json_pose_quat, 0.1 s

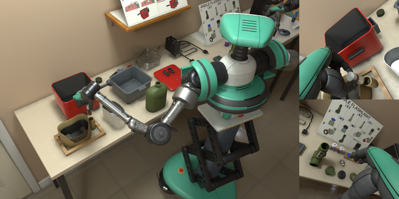R 323 -491 1183, 0 0 -100, 100 0 0, 96, tips 15 -12 123, 21 106 124, 4 106 125, -13 107 122, -28 104 102. L 220 677 1032, -1 -1 -100, -97 -25 1, 7, tips 15 -31 124, 15 -61 125, 7 -45 63, -10 -42 56, -22 -42 51. Base. Camera -679 792 1985, 62 -31 -72, -41 -91 3
{"right": {"position": [0.323, -0.491, 1.183], "rotation": [0.000, -0.707, -0.707, 0.000], "gripper": 0.096, "thumb": [0.015, -0.012, 0.123], "index": [0.021, 0.106, 0.124], "middle": [0.004, 0.106, 0.125], "ring": [-0.013, 0.107, 0.122], "little": [-0.028, 0.104, 0.102]}, "left": {"position": [0.220, 0.677, 1.032], "rotation": [0.007, 0.792, -0.611, -0.001], "gripper": 0.007, "thumb": [0.015, -0.031, 0.124], "index": [0.015, -0.061, 0.125], "middle": [0.007, -0.045, 0.063], "ring": [-0.010, -0.042, 0.056], "little": [-0.022, -0.042, 0.051]}, "base": [0.000, 0.000, 0.000]}

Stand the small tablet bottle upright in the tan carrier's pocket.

{"left": {"position": [0.222, 0.676, 1.029], "rotation": [0.007, 0.790, -0.612, -0.004], "gripper": 0.000, "thumb": [0.017, -0.047, 0.119], "index": [0.018, -0.045, 0.120], "middle": [0.007, -0.044, 0.063], "ring": [-0.010, -0.043, 0.056], "little": [-0.021, -0.042, 0.051]}}
